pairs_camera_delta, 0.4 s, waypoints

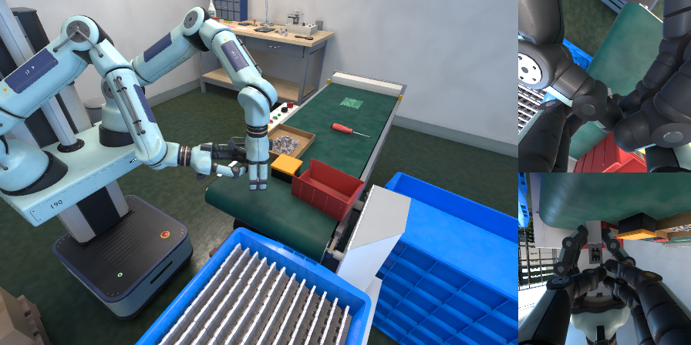R -33 -28 778, 97 11 24, -10 -69 72, 0, tips 0 -8 176, 15 9 179, -15 5 176. L -8 29 807, -2 80 60, -8 -60 79, 17, tips 0 20 176, 15 -19 178, -15 -20 178. Camera 1381, 3 -77 -64

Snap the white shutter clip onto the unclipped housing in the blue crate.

R: position x=-7 y=-3 z=-4 thumb thumb_x=+0 thumb_y=+6 thumb_z=-3 index index_x=+0 index_y=-8 index_z=-3 middle middle_x=+0 middle_y=-2 middle_z=-1 | L: position x=+0 y=+0 z=+0 grip=-15 thumb thumb_x=+0 thumb_y=-23 thumb_z=-11 index index_x=+0 index_y=+17 index_z=-7 middle middle_x=+0 middle_y=+17 middle_z=-6
